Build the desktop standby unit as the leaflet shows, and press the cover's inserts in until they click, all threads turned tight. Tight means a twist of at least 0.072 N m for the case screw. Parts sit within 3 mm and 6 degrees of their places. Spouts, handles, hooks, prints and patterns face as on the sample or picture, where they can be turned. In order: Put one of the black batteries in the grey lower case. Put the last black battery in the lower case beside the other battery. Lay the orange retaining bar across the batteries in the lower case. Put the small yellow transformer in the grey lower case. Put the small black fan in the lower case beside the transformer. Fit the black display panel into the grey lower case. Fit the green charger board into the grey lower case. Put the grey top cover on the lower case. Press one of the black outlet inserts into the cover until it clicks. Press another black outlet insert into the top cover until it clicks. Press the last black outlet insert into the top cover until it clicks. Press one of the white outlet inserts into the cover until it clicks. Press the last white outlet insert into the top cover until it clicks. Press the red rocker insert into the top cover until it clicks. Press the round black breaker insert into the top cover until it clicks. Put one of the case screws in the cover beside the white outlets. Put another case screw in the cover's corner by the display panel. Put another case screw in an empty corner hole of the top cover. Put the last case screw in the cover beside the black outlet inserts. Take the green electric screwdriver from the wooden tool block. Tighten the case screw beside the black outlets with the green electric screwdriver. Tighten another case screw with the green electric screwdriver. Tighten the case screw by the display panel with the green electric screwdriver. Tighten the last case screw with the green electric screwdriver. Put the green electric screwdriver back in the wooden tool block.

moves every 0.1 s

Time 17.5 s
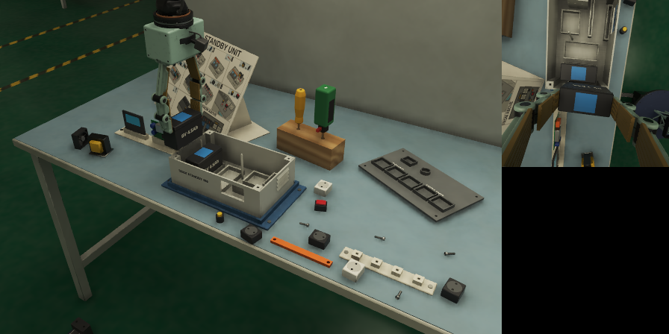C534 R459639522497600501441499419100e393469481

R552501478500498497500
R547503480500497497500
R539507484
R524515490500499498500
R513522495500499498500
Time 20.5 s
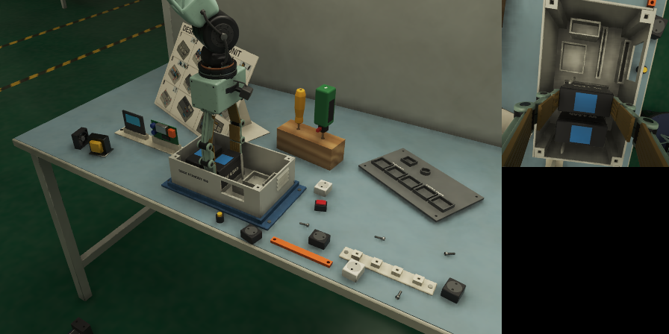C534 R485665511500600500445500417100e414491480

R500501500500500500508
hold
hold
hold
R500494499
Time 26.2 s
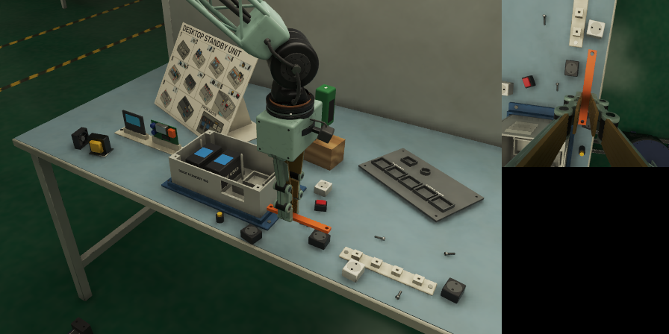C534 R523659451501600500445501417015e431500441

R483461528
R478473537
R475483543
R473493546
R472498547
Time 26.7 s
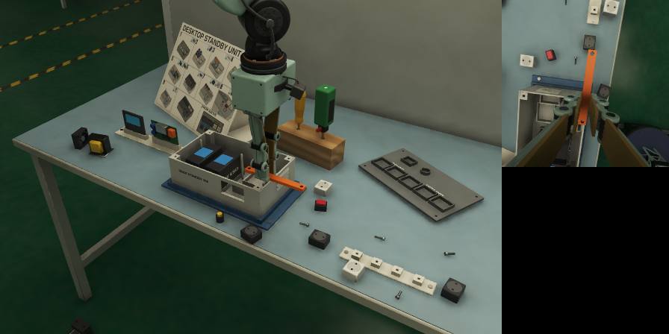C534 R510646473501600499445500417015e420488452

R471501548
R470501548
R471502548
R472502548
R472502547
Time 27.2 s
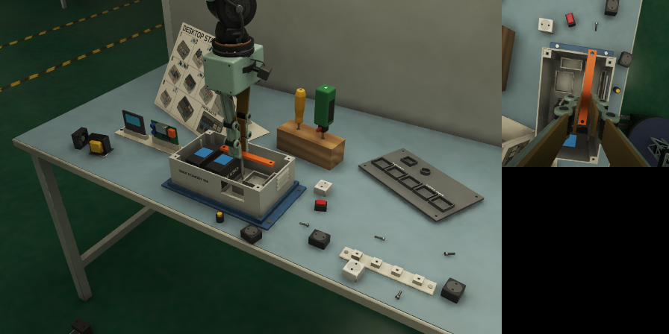C534 R494647498501600499445500417015e412483468

R472503547
R471504548
R472507547
R476509541
R481511532
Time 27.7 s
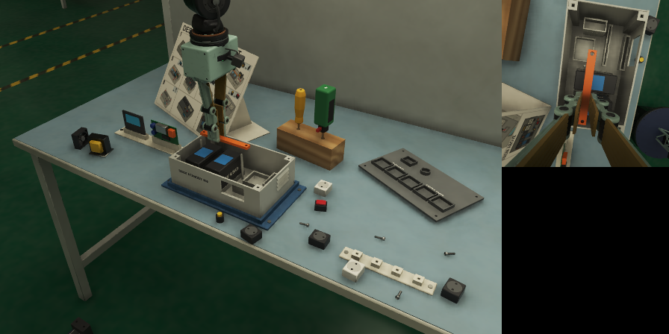C534 R481649520501600499445499417015e405482483

R488512520
R493511510
R498508503
hold
hold
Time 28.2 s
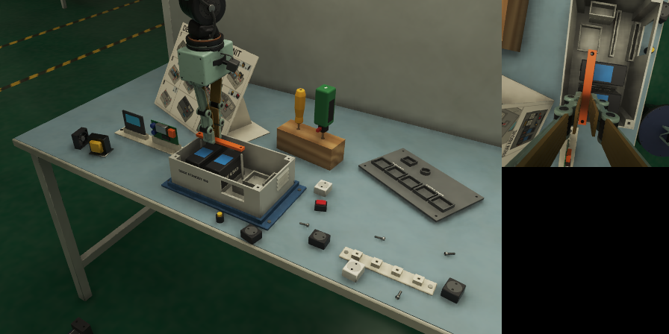C534 R478654526500600500445500417015e405484487

hold
hold
R500502500
R500503500
R501505500
R501505500
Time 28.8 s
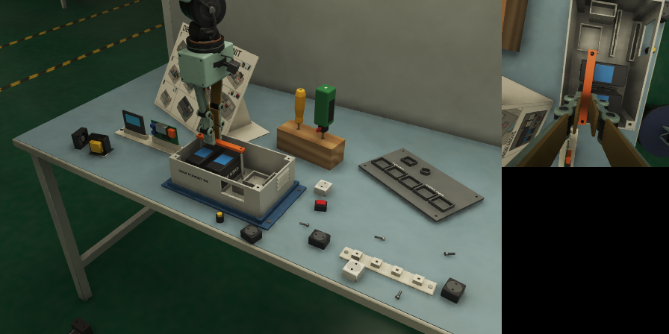C534 R478655526500600500445500417015e406485487

R500506500
R500505500
R500505500
R500505499
R500505499
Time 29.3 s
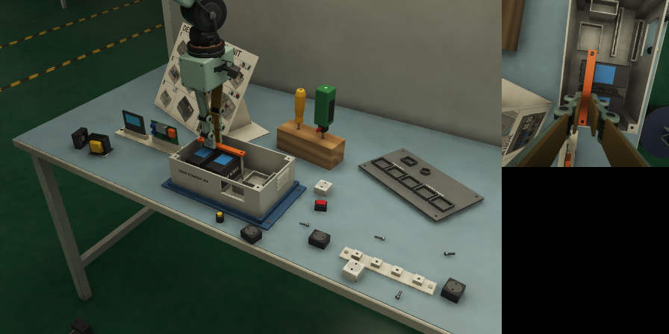C534 R478658526500600500445500417015e407487488

R500505500
R500505500
R500504500
R500502500
hold
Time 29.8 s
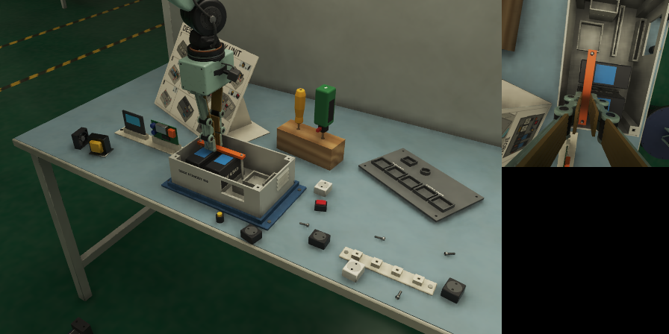C534 R478660525500600500445500417015e408488488

hold
R500501500501500500511
R500501500
hold
R500500500500500501500
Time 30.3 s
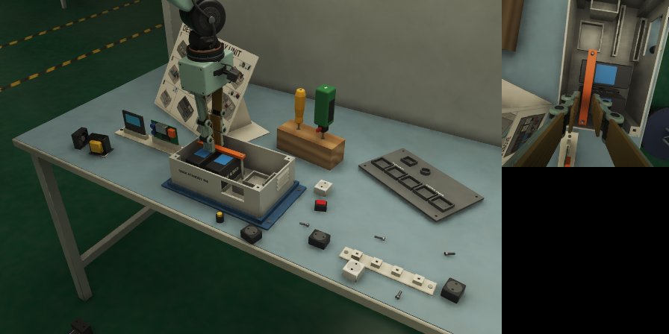C534 R478660526500600501445501417026e408488488

R500497500
R500491500
R497483501
R492477502500499500500
R481478506500498500516
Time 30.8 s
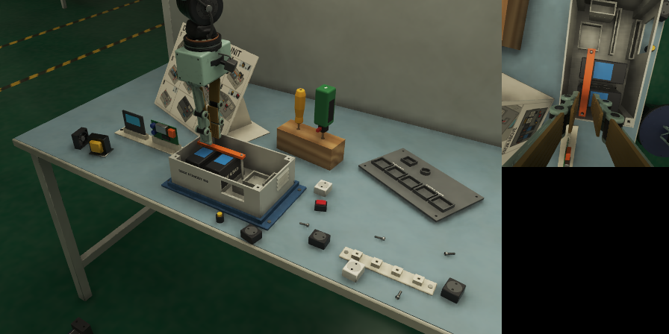C534 R476653526500600501445501416026e405484487

R468483511500498500500
R455489516499497501500
R449494518499497501500
R447498519499497501500
R446499519500496501500
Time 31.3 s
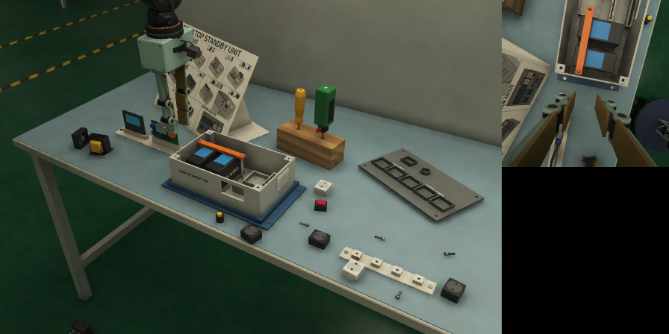C534 R451648534501600500450501414042e391472492

R446501519500496501500
R445501518500497502500
R445502519500497502500
R447503519500496502500
R446504519500496502500
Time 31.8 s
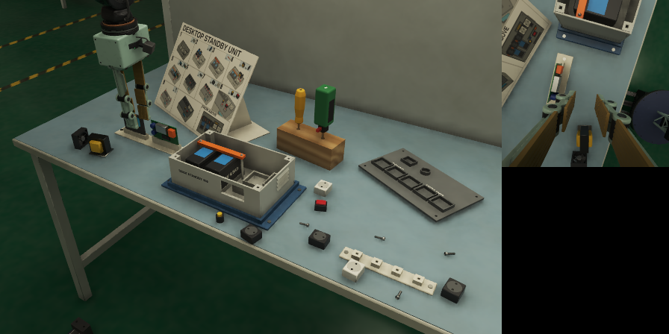C534 R423649544502600500456501410042e376466500

R446506519500497502500
R446507518500497502500
R447510518500497502500
R452514517500497502500
R458517515500497502500
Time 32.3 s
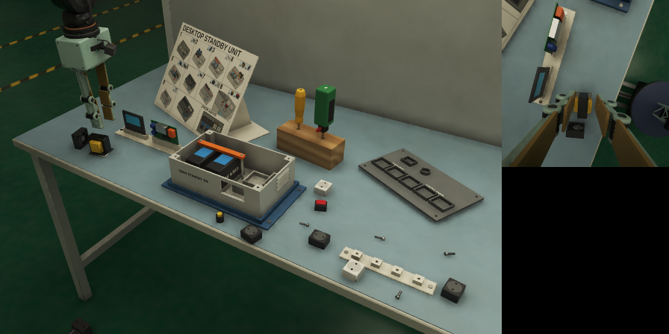C534 R395655553502600499461500408042e362464511

R470518510501497502500
R484517506
R494513503
R499506501
R500501500
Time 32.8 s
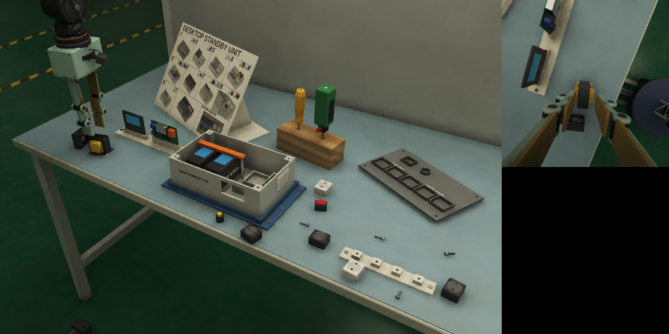C534 R389661555501600500463500407042e360468518

hold
hold
R500504501500498500500
R501508502500497500500
R501514503500497500500
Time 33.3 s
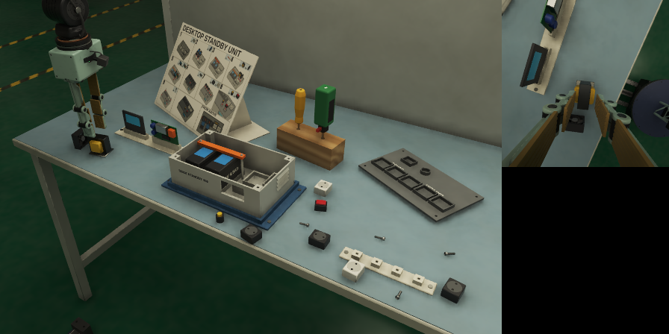C534 R389663556500600500465500406042e361469519

R501515503500497500500
R500514502
R501511501
hold
R500502500500500500500
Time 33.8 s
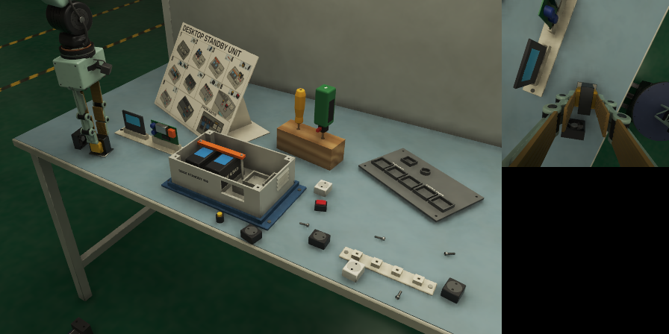C534 R389668557500600500467500405042e364474522

hold
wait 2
R500500500500500500460
R500500500500500500460
R500500500500500500460
hold
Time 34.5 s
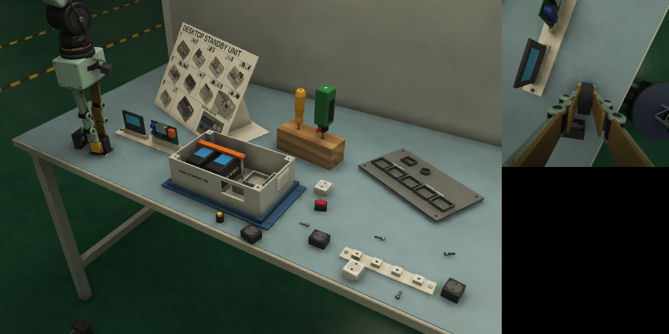C534 R389669557500600500467500405031e364474522

R500500500500500500469
hold
hold
hold
R500493500
R501485499
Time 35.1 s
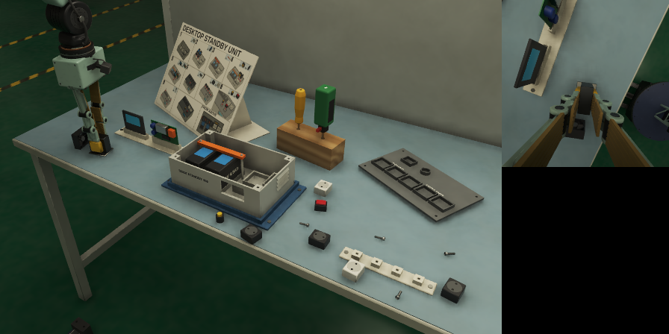C534 R389667557500600500467500405025e363473522

R506472497500501500500
R513460495500502500500
R524457490500503500500
R534460487500503500500
R543469483500503500500
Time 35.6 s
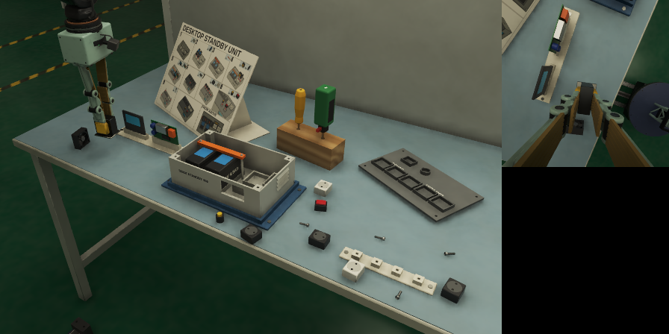C534 R398650553500600500464500407025e362462509

R547474481500503500500
R550479479500503499500
R551483478500503498500
R551486479500503498500
R551489479500503498500
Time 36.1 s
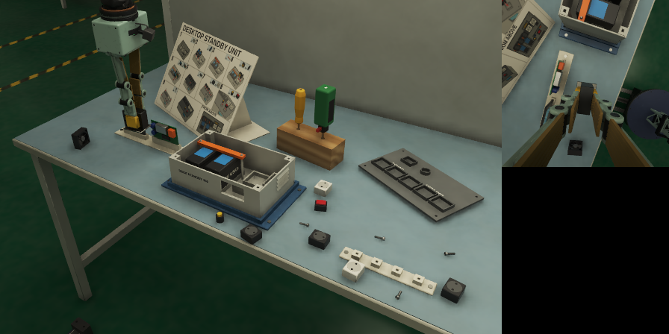C534 R424640542498600500459500409025e373461496

R552491478500503498500
R553492478500503498500
R553493478500503498500
R553495479499503498500
R553496478499503498500
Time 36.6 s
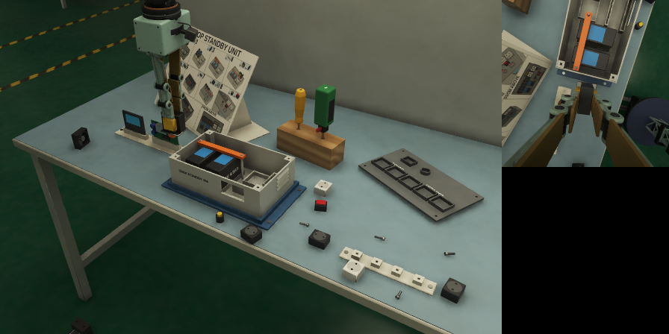C534 R455637530498600500454499411025e386466487

R553496478500503498500
R553498478500503497500
R553498478500502497500
R553499479500503498500
R553500478500503498500
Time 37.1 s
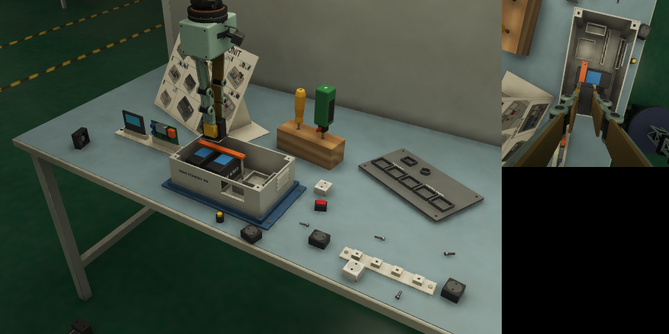C534 R480636520498600500450499414025e400475480

R552503478500503498500
R551504479500503497500
R545507481
R537512485500502498500
R523520491
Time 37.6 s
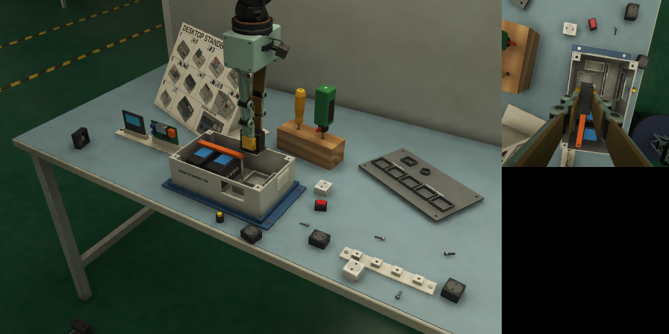C534 R506641509498600500445499416025e415489474

R512527496500501498500
R504535499
R500538500
R499533501
R499520501
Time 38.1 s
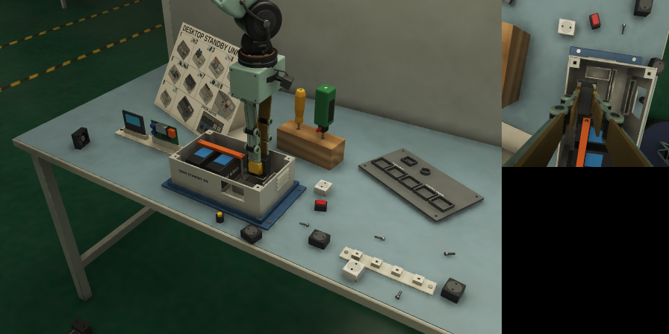C534 R508657508500600500445500416025e422499475

R499507500
hold
hold
hold
hold
R499500500
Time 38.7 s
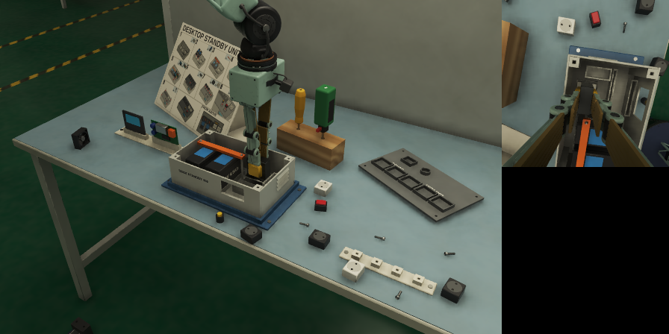C534 R508660508500600500445500416025e422501475

R498501500
R499503500
R499503500
R499503500
R499503500
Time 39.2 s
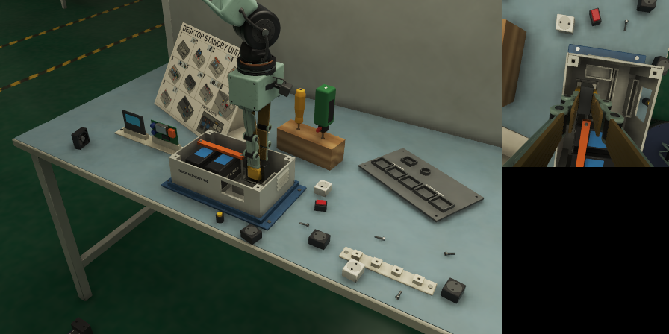C534 R507662508500600500445500416025e423502476

R500503500
R500504500
R499504500500500500500
R500503500
R500503500
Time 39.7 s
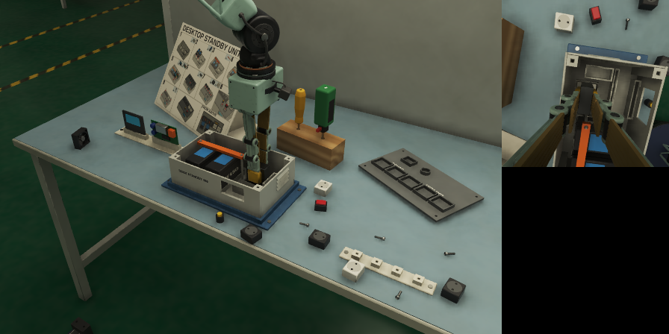C534 R507664508500600500445500417025e424503476

R500503500
hold
hold
R500498500
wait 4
R500500500500500500510
R500500500500500500504
hold
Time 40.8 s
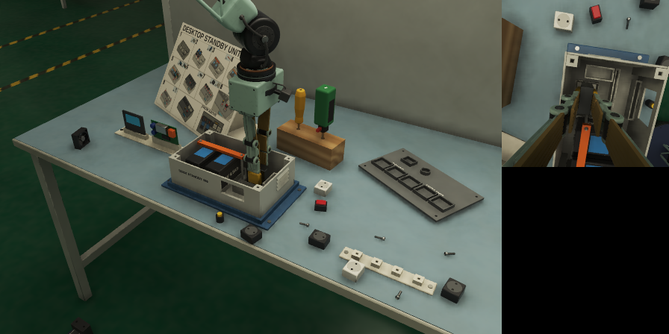C534 R507666508500600500445500417027e424504476

hold
hold
R500495500
R499488500
R499479500
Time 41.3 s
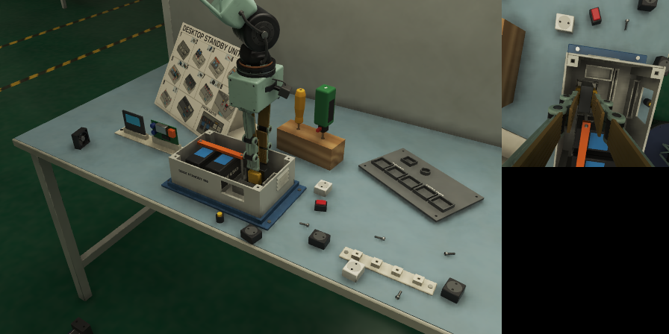C534 R507662508500600500445500417030e423502476

R499472500
R494472502
R484478507500499500500
R471488513
R459493518499498500500
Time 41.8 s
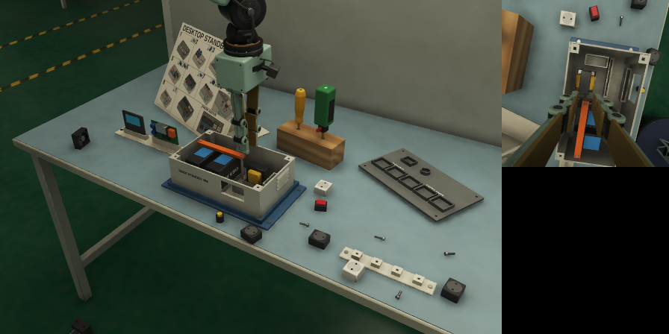C534 R499651512501600500446501416030e416492476

R451496522499497501500
R448499523
R448500523500498501500
R447500523500497502500
R447500523500497502500
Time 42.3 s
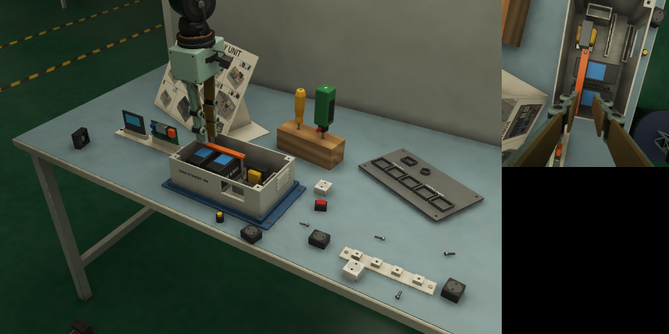C534 R474651522502600500450501414030e402479485

R448501523500497502500
R447501523500497502500
R447501524500498502537
R448501523500498502500
R448502523500497502500
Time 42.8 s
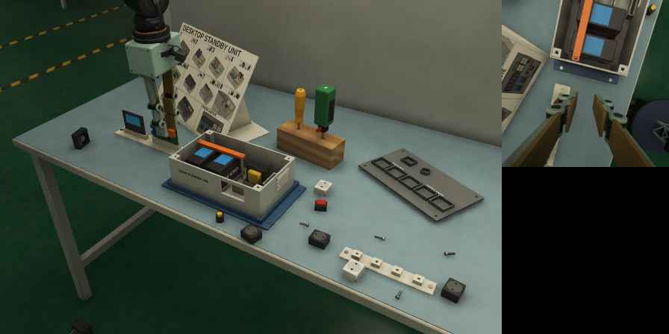C534 R446652534502600500454501411034e388471494

R448501523500497502500
R447502523500498502500
R447502524500498502500
R447503523501497502500
R447503524501497502500
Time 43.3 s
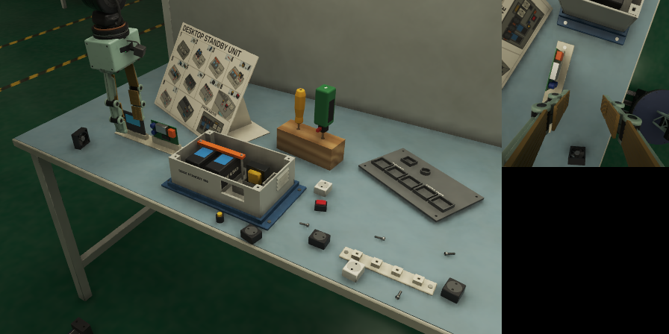C534 R415653547502600500459501409067e373466504

R448504523500498502500
R448505524500498502500
R448505523500497502500
R448507523501497502500
R448508524501497502500
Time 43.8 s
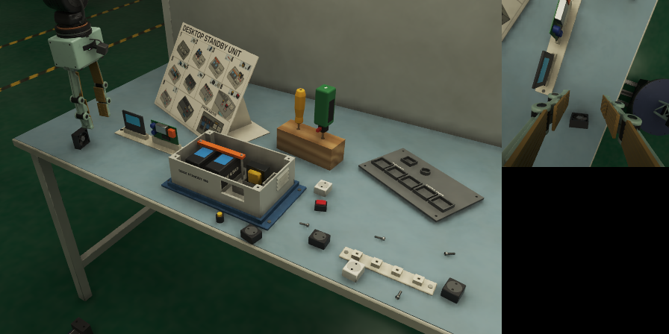C534 R391655558502600500462500407067e358465516

R453511521
R459512518501498502500
R470513513
R483513508500499502500
R493509504500499502500
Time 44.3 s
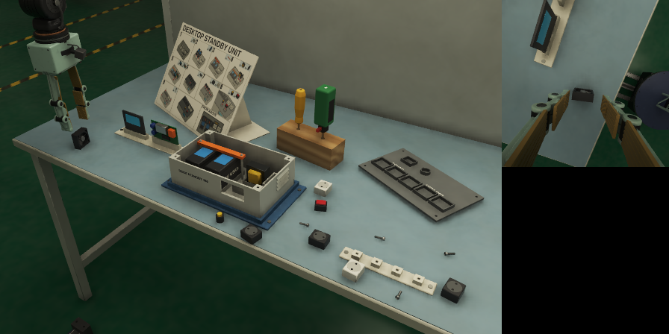C534 R372662566501600499465500406067e348468526

R498504502
hold
hold
R501506501
R502511502
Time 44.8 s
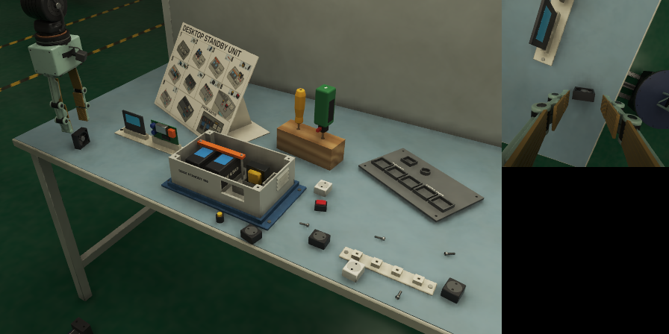C534 R372663566500600500466500406067e349469527

R502516503
R501517502
R500515502
R500512501
R500506500
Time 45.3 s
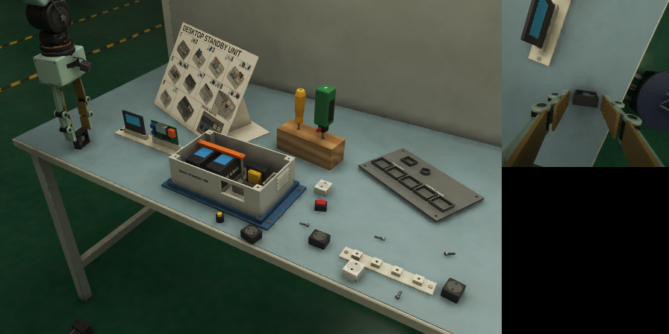C534 R372671567500600499465499406067e352475532

hold
hold
R500500500501500500478
hold
hold
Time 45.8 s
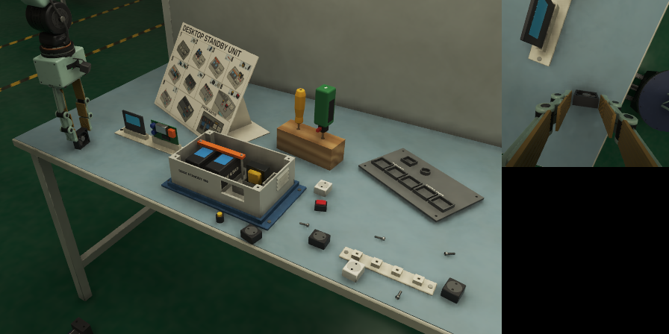C534 R372671567500600501465500406058e352476532

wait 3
R500500500500500500494
hold
hold
R500494500
R502486499
R506474496499501500500
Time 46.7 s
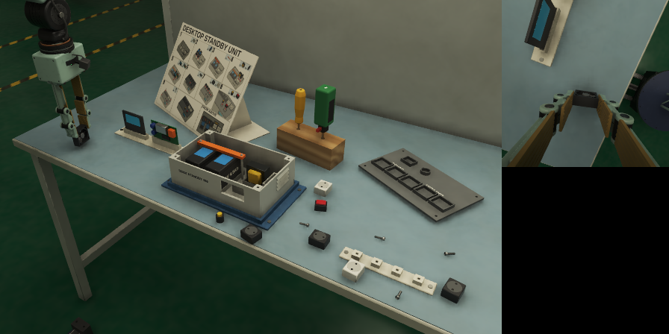C534 R372667567500600501465501406049e351474530

R513467493499502500500
R523464488
R533466484500502500500
R542472480500503500500
R546477477
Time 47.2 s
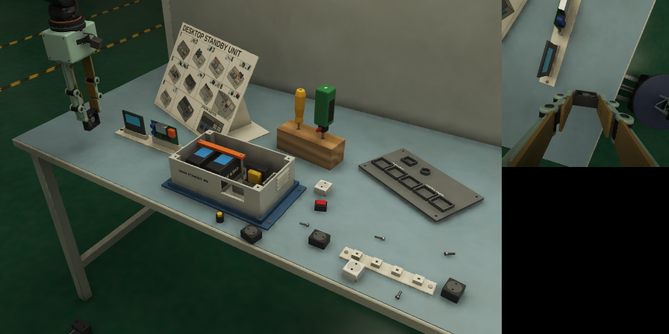C534 R388650559500600501462501408049e354462515

R549482476499502500500
R549485475499502499500
R550487475499502498500
R550490475499502498500
R550491475499502499500
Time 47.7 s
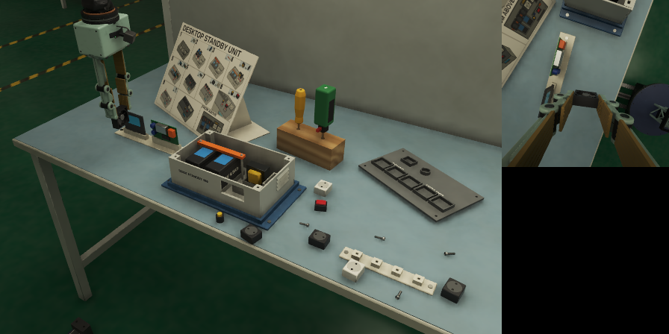C534 R414643546499600501458501409049e367460501

R551493475499503499500
R551494474
R551496474499502498500
R551496474499502498500
R551497475499503498500
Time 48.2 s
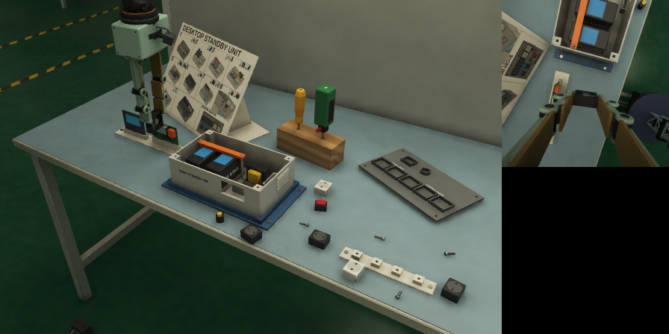C534 R441640533498600501455500411049e380463490

R551498475
R552499475499502498500
R551498475499502498500
R552499475500502498500
R551500475500502498500
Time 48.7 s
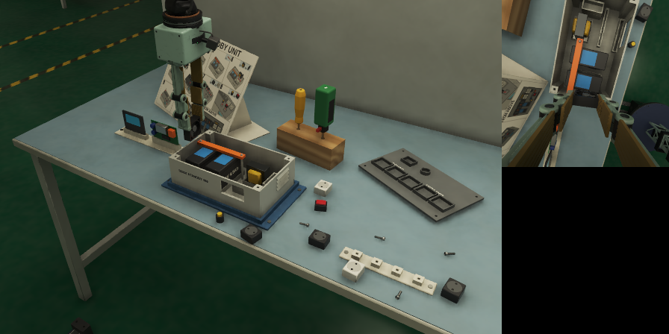C534 R468638520498600501451500413049e394470481

R551500474500503498500
R551501475
R552501475499502498500
R552503475499502498500
R551504475499502498500
